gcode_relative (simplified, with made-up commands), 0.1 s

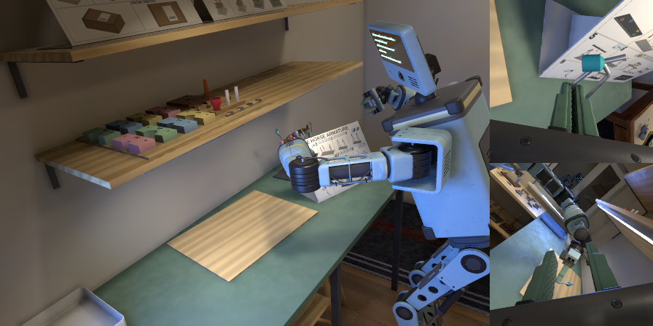R 384 -204 411, -4 100 0, 49 2 87, 36. L 532 76 199, 13 -65 -75, -35 -74 58, 3. Base. Camera -246 1371 916, 61 -69 -40, -78 -62 -12

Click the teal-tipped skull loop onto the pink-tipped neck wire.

T2 G91 G1 X-2.9 Y-6.1 Z4.8 A-0.2 B-2.8 C-3.1 S0.3
